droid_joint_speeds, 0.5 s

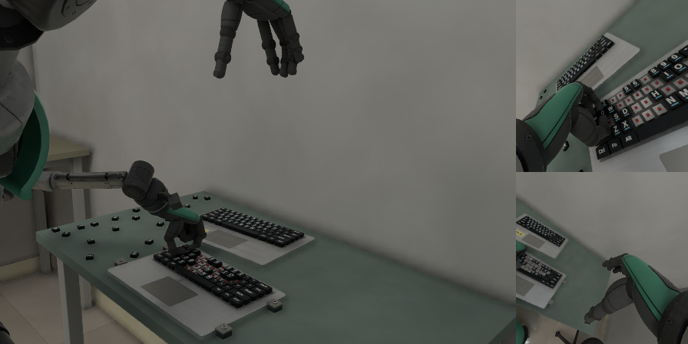R joints 10 123 29 115 113 -72 39, 418 -264 454, 0 0 -100, 100 0 0, 96, tips 15 -12 123, 21 106 124, 4 106 125, -13 107 122, -28 104 102. L joints 46 28 -62 100 15 -77 61, 526 56 17, 2 0 -100, -100 -2 -2, 4, tips 18 -32 107, 18 -58 108, 6 -44 70, -10 -41 62, -21 -40 56. Torso joints 269. Base. Camera -89 -810 500, 67 69 -26, 72 -69 2

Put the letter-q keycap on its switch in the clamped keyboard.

[0.00, 0.00, 0.00, 0.00, 0.00, 0.00, 0.00, 0.00, 0.000, 0.000, 0.000, 0.000, 0.000, 0.000, 0.000, 0.000, 0.000, 0.000, 0.000, 0.000, 0.000, 0.000, 0.000, 0.00, 0.01, 0.01, 0.02, 0.01, -0.02, 0.00, 0.91, 0.001, 0.009, 0.003, -0.002, -0.013, 0.002, 0.000, 0.000, 0.002, 0.000, 0.000, 0.000, 0.000, 0.000, 0.000, 0.000, 0.000, 0.000, 0.000]
